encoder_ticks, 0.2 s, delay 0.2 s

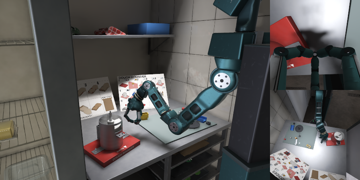R joints -29 30 105 28 -100 157, 456 279 91, -5 7 -100, -39 -92 -5, 10, tips 0 -13 136, 11 7 136, -12 7 136. Torso joints 617. Base. Camera -501 546 601, 92 -26 -29, -27 -96 -1
1721,2393,3246,2369,907,3835,10,0,-13,136,11,7,136,-12,7,136,617,0,0,2048

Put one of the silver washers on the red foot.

1636,2400,3193,2374,972,3841,0,0,-11,134,7,4,134,-8,4,133,617,0,0,2048
